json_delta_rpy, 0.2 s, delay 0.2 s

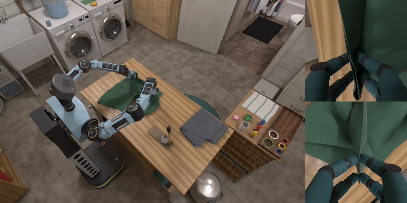R 636 -176 112, 20 8 -98, 76 62 20, 0, tips 18 -2 131, 19 12 133, -19 12 131, -19 -3 131. L 705 144 38, 55 1 -84, -84 -1 -55, 0, tips 20 3 132, 19 -12 132, -19 -7 132, -19 8 132. Base. Camera -21 -810 1334, 41 40 -82, 70 -71 1

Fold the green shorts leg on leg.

{"right": {"position": {"x": -0.9, "y": -5.2, "z": 1.1}}}
